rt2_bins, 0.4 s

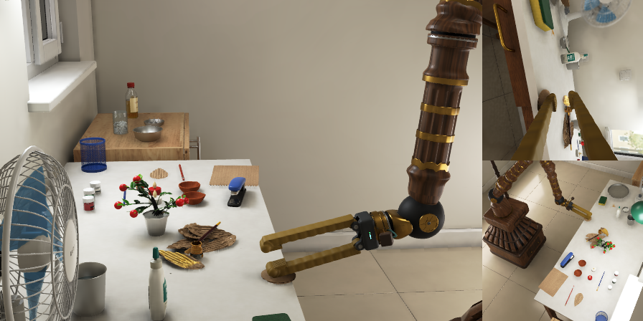R 897 248 46, 97 0 -25, 25 0 97, 34. Camera 1063 1438 598, -8 -96 -28, -100 8 0

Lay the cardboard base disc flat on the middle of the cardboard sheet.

0 119 128 129 128 128 128 190
